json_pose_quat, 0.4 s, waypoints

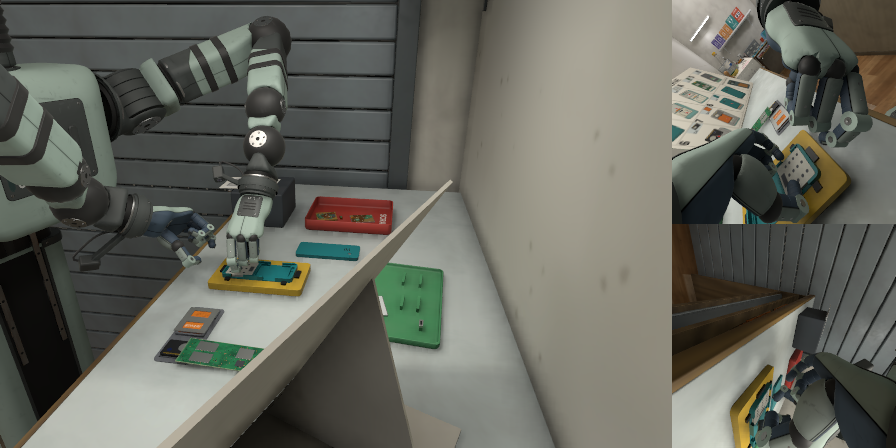R 333 86 44, 74 21 -64, -28 96 -1, 28, tips 13 11 90, 13 67 92, 5 37 62, -8 34 55. L 382 109 24, -4 -1 -100, -30 95 0, 18, tips 14 -18 90, 14 -61 91, 5 -37 62, -9 -34 55. Base. Camera 773 -390 376, -37 83 -41, 91 41 1
{"right": {"position": [0.333, 0.086, 0.044], "rotation": [0.420, -0.130, 0.896, 0.055], "gripper": 0.028, "thumb": [0.013, 0.011, 0.090], "index": [0.013, 0.067, 0.092], "middle": [0.005, 0.037, 0.062], "ring": [-0.008, 0.034, 0.055]}, "left": {"position": [0.382, 0.109, 0.024], "rotation": [0.021, 0.152, -0.988, 0.003], "gripper": 0.018, "thumb": [0.014, -0.018, 0.090], "index": [0.014, -0.061, 0.091], "middle": [0.005, -0.037, 0.062], "ring": [-0.009, -0.034, 0.055]}, "base": [0.000, 0.000, 0.000]}

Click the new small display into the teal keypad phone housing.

{"right": {"position": [0.334, 0.086, 0.044], "index": [0.013, 0.068, 0.092], "middle": [0.005, 0.036, 0.062]}, "left": {"position": [0.383, 0.110, 0.025], "rotation": [0.027, 0.156, -0.987, 0.005], "gripper": 0.019, "thumb": [0.014, -0.018, 0.091]}}
